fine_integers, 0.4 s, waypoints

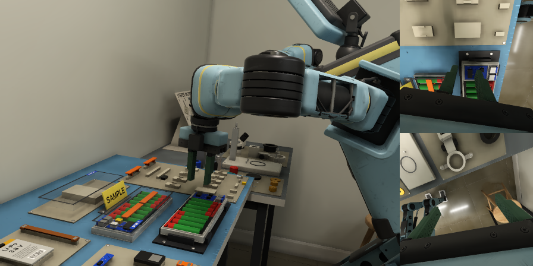R 304 -545 206, 0 0 -100, 0 -100 0, 110. L 416 324 63, 0 0 -100, -100 10 0, 35. Base. Camera 80 1151 341, 38 -91 -18, -91 -40 9
30383,-54516,20577,31405,-7,7,11000,41632,32450,6345,-21101,23270,-37,3523,0,0,0

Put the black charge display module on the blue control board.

30477,-54569,20488,31414,-7,-11,11000,50772,26068,6728,-11325,29319,23,3523,12,-1,0
